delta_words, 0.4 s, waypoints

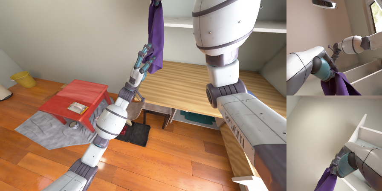R 53 3 571, -21 79 57, -23 -61 76, 0, tips 20 46 154, 31 61 154, 7 61 153. L 40 217 466, 61 -48 63, 10 83 54, 19, tips 12 -57 149, 30 -61 155, 6 -131 154. Base. Head 0 46. Camera 1352, 0 72 69, 100 0 0

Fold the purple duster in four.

R left 1 up 20 near 28 tipaway 2 cw 1t505532487i497480491m500494497 L right 8 up 2 away 4 tipaway 7 cw 1 tipright 2 close 15t513479491i498521490m500500500 B500500500 E500500
